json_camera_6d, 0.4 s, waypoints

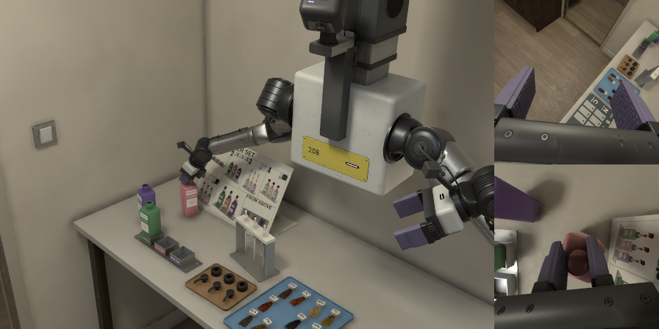R -237 55 2359, -44 63 64, 53 -39 75, 27. L 296 111 1142, -85 36 39, 19 -48 85, 94. Base. Camera 1313, 1 -89 -46
{"right": {"position": [-0.237, 0.055, 2.359], "rotation": [-0.719, -0.675, 0.163, 0.534, -0.388, 0.752], "gripper": 0.027}, "left": {"position": [0.296, 0.111, 1.142], "rotation": [-0.496, -0.798, -0.342, 0.189, -0.484, 0.855], "gripper": 0.094}, "base": [0.000, 0.000, 0.000]}

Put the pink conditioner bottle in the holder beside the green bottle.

{"right": {"position": [-0.225, 0.044, 2.333], "rotation": [-0.666, -0.709, 0.229, 0.622, -0.359, 0.696], "gripper": 0.023}, "left": {"position": [0.296, 0.111, 1.142], "rotation": [-0.496, -0.798, -0.342, 0.188, -0.484, 0.855], "gripper": 0.094}, "base": [0.000, 0.000, 0.000]}
